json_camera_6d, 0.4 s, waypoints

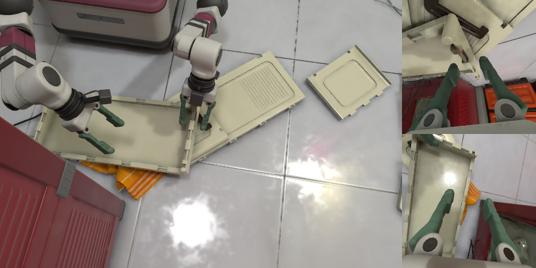R -216 3 837, 49 50 72, -20 86 -46, 60. L -21 -36 956, -17 73 66, 96 26 -4, 43. Camera 1003, 0 -33 -94
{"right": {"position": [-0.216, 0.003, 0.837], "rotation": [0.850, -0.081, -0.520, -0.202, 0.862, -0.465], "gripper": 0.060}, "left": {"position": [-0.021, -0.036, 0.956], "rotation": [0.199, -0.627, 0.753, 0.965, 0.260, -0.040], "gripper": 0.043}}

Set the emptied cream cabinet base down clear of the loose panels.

{"right": {"position": [-0.216, 0.003, 0.836], "rotation": [0.850, -0.081, -0.521, -0.202, 0.862, -0.465], "gripper": 0.060}, "left": {"position": [-0.028, -0.007, 0.979], "rotation": [0.199, -0.633, 0.748, 0.965, 0.260, -0.037], "gripper": 0.038}}
